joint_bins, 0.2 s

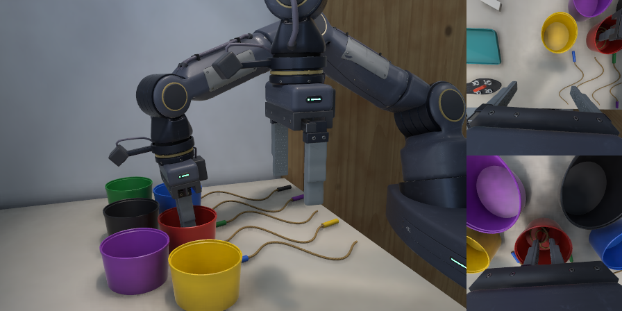R joints -11 63 8 52 -26 79 18, 601 -79 42, -12 -1 -99, 12 -99 0, 20. L joints -25 29 -4 88 -18 71 28, 476 101 168, 0 0 -100, 0 -100 0, 110. Torso joints 422. Camera 648 571 324, -19 -95 -24, -98 20 -3

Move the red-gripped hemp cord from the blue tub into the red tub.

127 122 136 121 124 143 129 47 128 128 128 128 128 128 128 255 128
